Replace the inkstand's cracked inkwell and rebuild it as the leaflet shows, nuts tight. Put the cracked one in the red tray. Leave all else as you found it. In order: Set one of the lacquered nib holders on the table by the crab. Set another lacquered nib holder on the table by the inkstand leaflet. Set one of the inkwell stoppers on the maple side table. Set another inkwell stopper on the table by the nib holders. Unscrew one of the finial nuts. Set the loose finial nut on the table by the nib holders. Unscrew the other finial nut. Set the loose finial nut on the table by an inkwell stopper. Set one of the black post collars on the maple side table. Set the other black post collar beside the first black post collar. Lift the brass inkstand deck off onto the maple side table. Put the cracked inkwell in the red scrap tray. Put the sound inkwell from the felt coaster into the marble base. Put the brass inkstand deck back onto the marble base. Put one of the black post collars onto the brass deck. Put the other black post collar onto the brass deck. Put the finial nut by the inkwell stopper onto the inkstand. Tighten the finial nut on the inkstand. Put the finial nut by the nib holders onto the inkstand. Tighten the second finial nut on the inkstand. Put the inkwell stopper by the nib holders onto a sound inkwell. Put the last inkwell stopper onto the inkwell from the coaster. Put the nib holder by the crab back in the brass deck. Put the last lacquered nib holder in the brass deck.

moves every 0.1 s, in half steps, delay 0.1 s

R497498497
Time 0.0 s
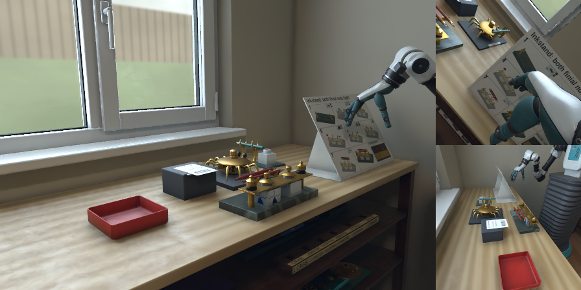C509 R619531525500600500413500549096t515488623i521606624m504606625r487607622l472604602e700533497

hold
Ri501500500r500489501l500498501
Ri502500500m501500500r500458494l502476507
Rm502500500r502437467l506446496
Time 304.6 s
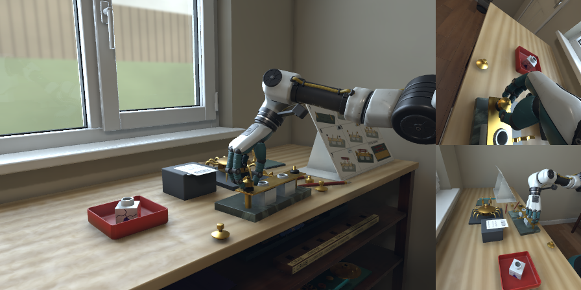C509 R517555448500600499407500463022t515528624i524566625m506563625r490541566l479539559e594510402

R503494495501592502500t502521493i499489497m500490496
R501494496501590502500i498488497r500500497l501501497
R499494496500590500500t504519494i498486496m499489496r500500497
R497494497500596500500r500500497l501501498
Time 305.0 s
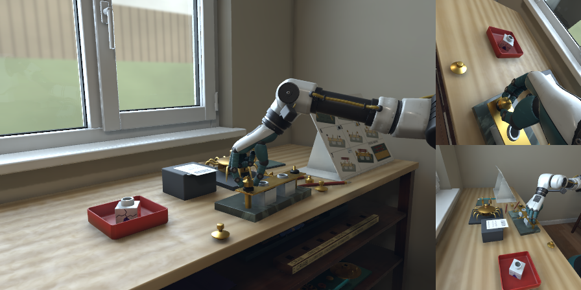C509 R518556447500600499402500519016t513532623i524565625m506562625r490540563l479539556e608516400

R497494497502606499500t505519494i498487496r500500497l500500498
R499494496502612499500t505517494i498490497m500493497r500500497l500500498
R498494499502618499500t505515495i498492497m501496498l500500498
R498496499502620499500t504513496i498493498r500501497l500501498
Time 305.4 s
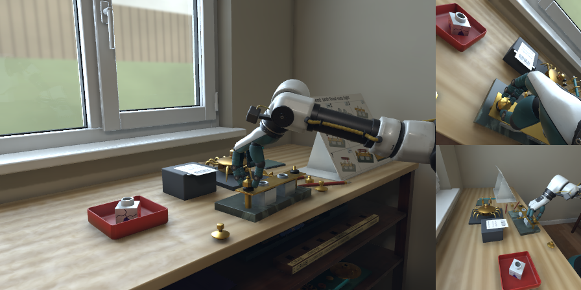C509 R518556447500600499437501577016t514531624i524564625m505559624r490540559l479540554e602526390

R498494499502622499500m500497499
R496494499502622499500t504517495i499492498m500496499l500501499
R496494501501622498500t505518495r499501499
R496494501501618498500t503511497i499496499m500498499
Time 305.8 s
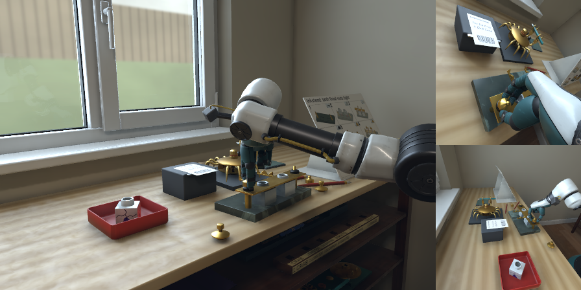C509 R518556447499600498513502599017t513529624i524563625m506559624r491541557l479541551e580528379

R496494501501604498500t502502500i499500500m500499500r500500501
R498494501504584499500t502498500i500503500m500502500r501499501
R498494501502524499500t503497500i500505500m500503500
R500494500502460499500t503496500i500507500m500507499r500500501l500499501
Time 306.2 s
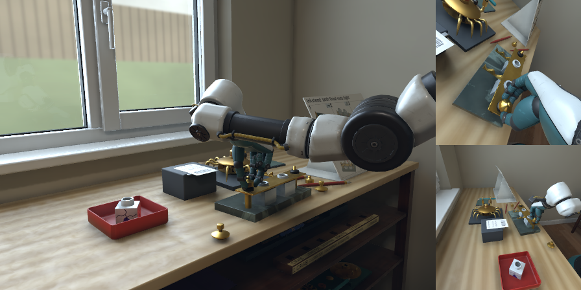C509 R518556447500600499574501567020t512527624i523563625m506561625r490541557l478542551e560515378

R503494497500414500500i500504500m500508499r500498503l500498503
R503494497502394499500t501499500i500502500m500507500r499499506l500498506
R501494498501384502500m500502501
R501494498501380502500
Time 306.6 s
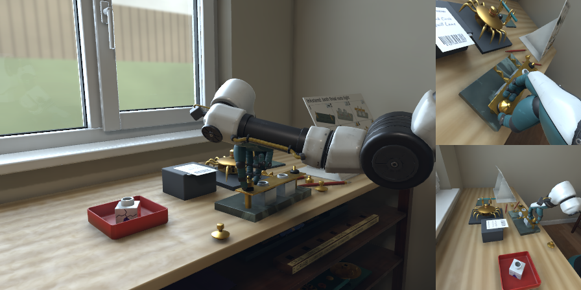C509 R518556447500600499538501593031t515523624i523569625m506570624r491539561l478539555e572525377

R501494498501380502500r500500502l501500502
R499496498501380502500r500500502
R499496498501382502500r500500502l500500502
R499496498499382502500l500500501
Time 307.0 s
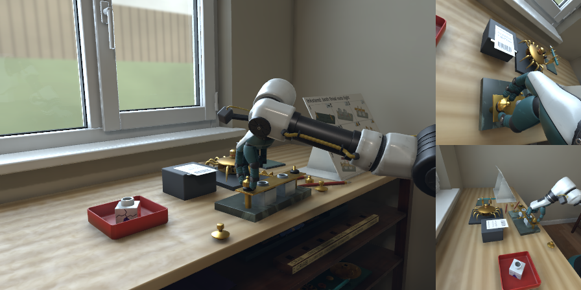C509 R518555447501600500459500591031t515524624i523569625m506570625r490540565l479539558e595529386

R501494498499392502500
R500494500499402502500
R500494500499408502500t500504500i500496500m501495500
R500494500499410502500
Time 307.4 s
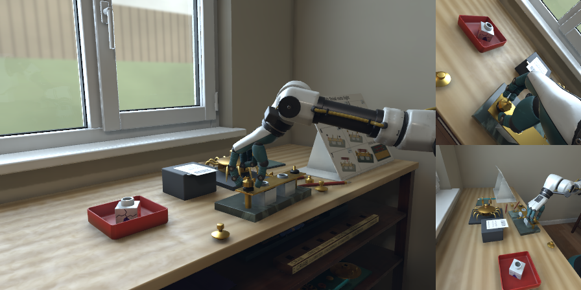C509 R518556447501600500407501538031t515524624i523569625m506570625r490540566l479539559e608519398

R501494502498410501500t500504500i500496500m500495500
R501496502498410501500t500504500i500496500m500496500
R499494498498414501500t500501500i501500500m500499500
R501494496501444502500t501505499i500497499m500497499
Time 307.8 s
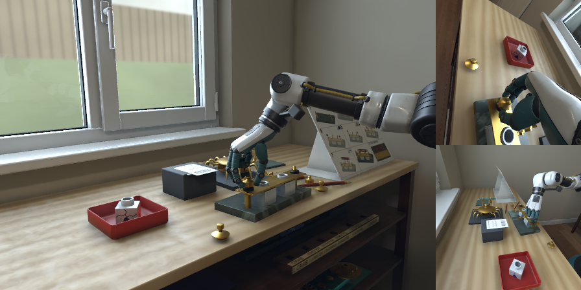C509 R518556448501600500403501477021t515529624i524566626m506564625r490540566l479539559e599512402

Rt501513496i499493498m499494497r500500497l500500498
R505496497500496500500t502521493i498490497m499490496l501500497
Rt501513496i499493498m500495497r500500497
Rt502513497i499491498m500493498r500500497l501501497
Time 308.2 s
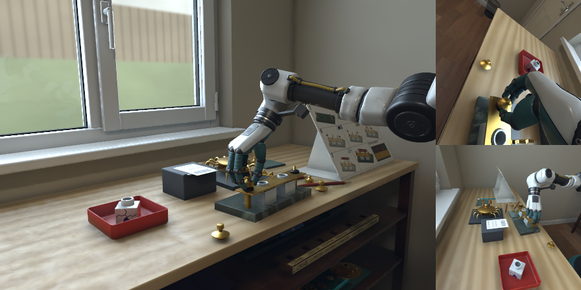C509 R518556448500600500411500454017t515531624i524565625m506562625r490540563l479539558e591509402

R501494496t502516495i499490497m500492497
R503494497502524499500t503519494i498489497m500491497r500500497l500500498
R503496497502558499500t503520493i498489497m500491496r500501497l500500498
R503496497500584500500t503521493i498488497l500500498
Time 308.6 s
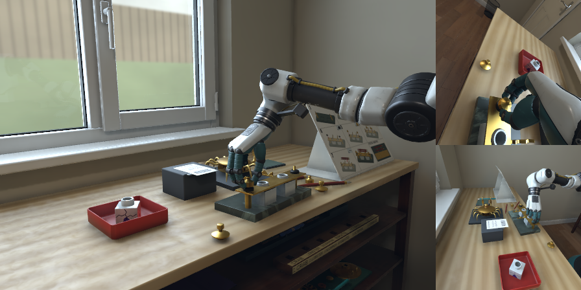C509 R517556448500600500409500458017t514531624i524565625m506561625r490540560l479540555e593510402

R503496495500590500500m500490496r500501498l500501498
R501496496500592500500t504520493r500501498
R499496496501592502500t504518494i498489496m499491496l500501499
R499496496501594502500t505515495i498491497m499492497r500501499l500501499
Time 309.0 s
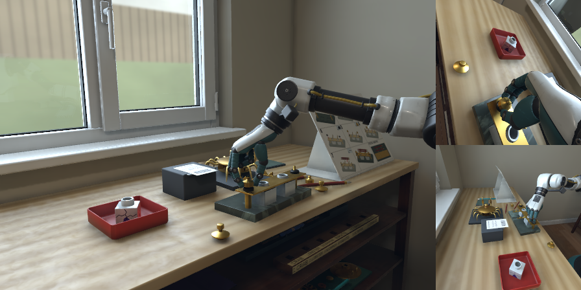C509 R518555447501600499401501515016t513531624i524564625m507562625r490541557l478541552e607515401

R499496498500602500500t506514496i498493498m499494498r499501499
R499496498502606499500t508513497m500494498r499501499
R499494498502588499500r500501499
R497494497502562499500t508512497m500498499
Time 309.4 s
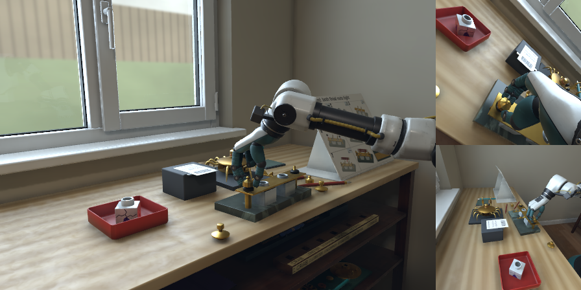C509 R518556447500600499431501572015t511531624i524564625m506559624r490542556l478542551e604525392

R497494497502546499500t509510497i499494498m500498499
R495494495500542500500t509509498i499495499m501500500
R495494495500542500500t509507499m500501501
R499496498500486500500
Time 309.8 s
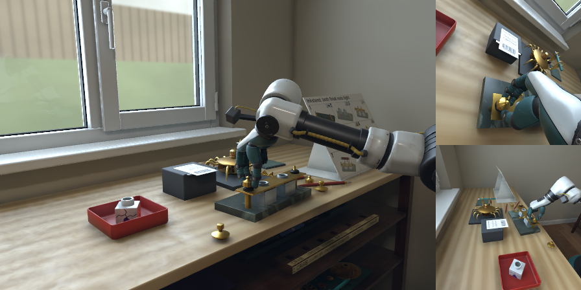C509 R519556447500600499462501592015t511531624i524564625m506558624r490543556l478542551e595529385

Rt509508498m500499499
hold
hold
hold
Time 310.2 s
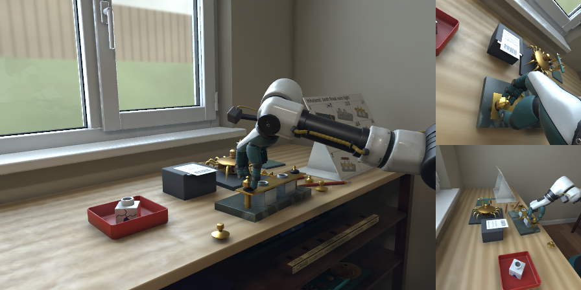C509 R519556447500600499456501590017t516529624i524565626m506559624r490543556l478542551e597528387

Rt502505499i500497499
Rt500501500i500500501
Rt500498500i500502500m500502500
Rt500496500i500504500m500505500
Ri500504499
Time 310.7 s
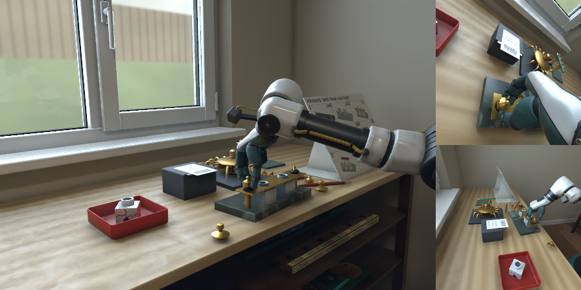C509 R519556447500600499456501590021t516527625i524566626m506560624r490543556l478542551e597528387

hold
Ri500501500m500504501r500500503l501498502
Ri500499500m500504501r500499503l501497503
R499496498t499500500i500499500r500498507l500499505
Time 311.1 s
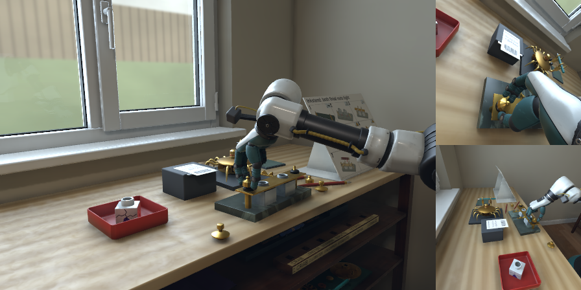C509 R518556447500600499456501590028t516525625i524569626m506566624r490542557l479540552e597528387

R497494495502500501500r500499504l500500504
R495494495t499506500i500495500m500496501r500499506l500500505
Rt500506500
Rt500505500i500495500m500496500
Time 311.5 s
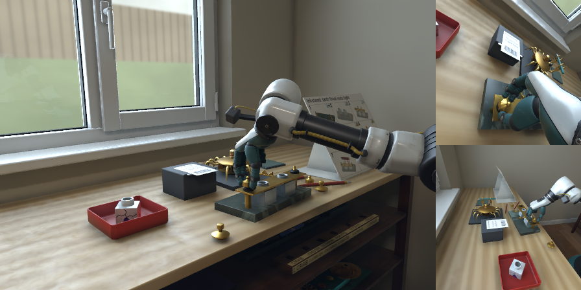C509 R518555447500600500456500590024t515527625i524566626m506565625r490540564l478539558e596529386

Rt501506498i500499499m500499499
Rt502514496i499496498m500497498r500500498l501500498
Rt502521493i499492497m500493496r500500497
R499494498t502522493l501501497
Rt502523493i499491498m499492497r500500497
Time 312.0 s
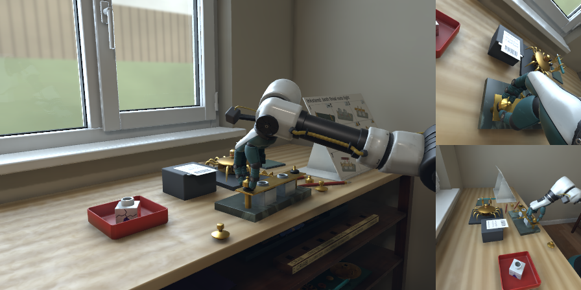C509 R518555447500600500456500590019t515529624i524563625m506562624r490540564l479539558e596529386

Ri498491497r500500497l500500498
Rr500500497l500500498
R500494500500510500500t503522492r500500497l500500498
R500494500500526500500
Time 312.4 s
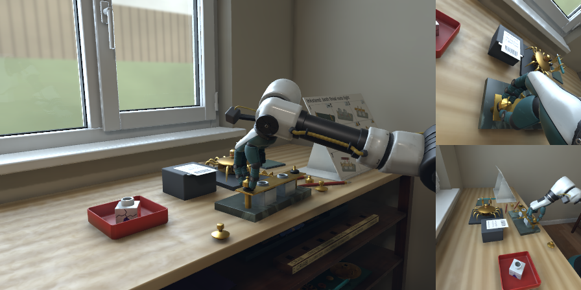C509 R518555447500600500456500590017t514530624i524562625m506562624r490540560l479540555e596529386

R500494500500540500500t503522493r500501497l500501498
R500494500502546499500
R500494500502538499500
Rt507522493i499492498r499501499l500501499
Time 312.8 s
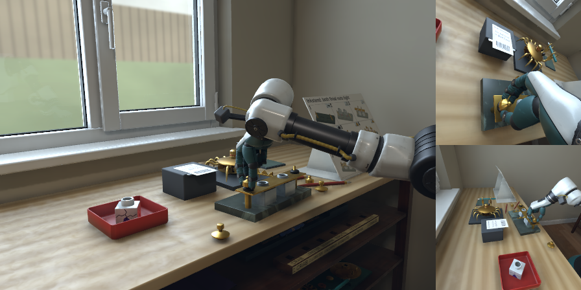C509 R518555447500600500477500597017t511530624i524562624m506562624r491541557l479541552e590530382

Rt508520493m500493497l500501499
hold
Rt509518495i498494498m500495498r500502499
R500494500501504502500t508517495
R499494498501516502500t508518495
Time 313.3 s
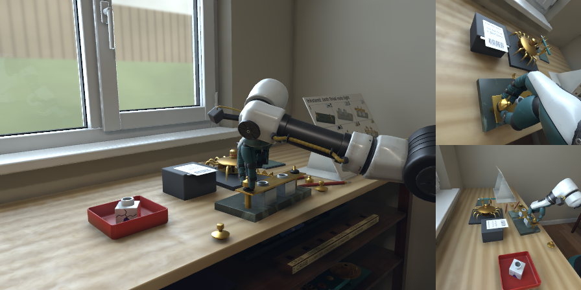C509 R518555447500600500485500599017t511530624i524562625m506561624r490542556l478542551e587530381

R499494498500528500500t509518495
R498494499500534500500
R498494499502534499500
R498494499502524501500
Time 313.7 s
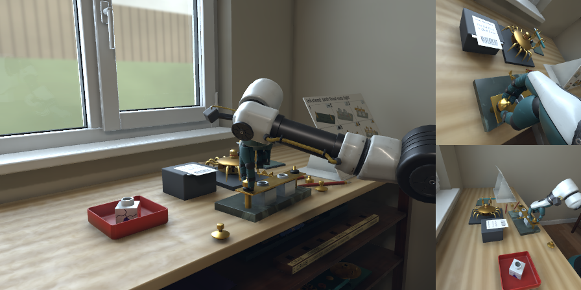C509 R518555447500600500500500600017t511530624i524563625m506561624r490543556l478542551e583529380

hold
hold
R500496500500500500500
hold
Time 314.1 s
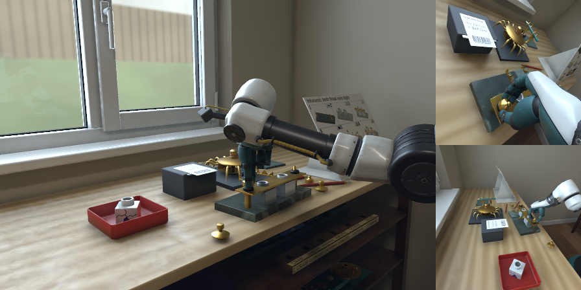C509 R518555447500600500510500600018t514529624i523563625m506562624r490543556l478542551e580529378

Rt507519494i499492498
R500494500500510500500
R500494500500524500500
R500496500500536500500
R500496500501540502500
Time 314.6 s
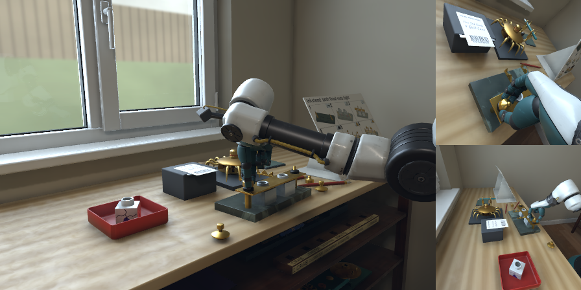C509 R518555447500600500516500599018t514529624i524562625m506562624r490543556l478542551e578528378

R500494500502534501500t507517495i498494498
R502496499502520499500
Rt509517495
hold
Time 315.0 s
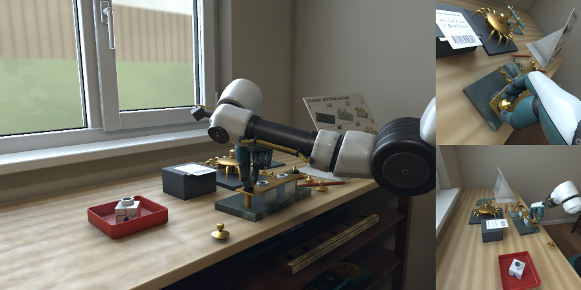C509 R517555447500600501536500593018t512529624i524562625m506563625r490543556l478542551e573525377

hold
Rt505509498i499497499m500497499
Rt499500500i500499500m500501500
Rt499498500i500502500m500503500
Rt500496500i500504500m500505500
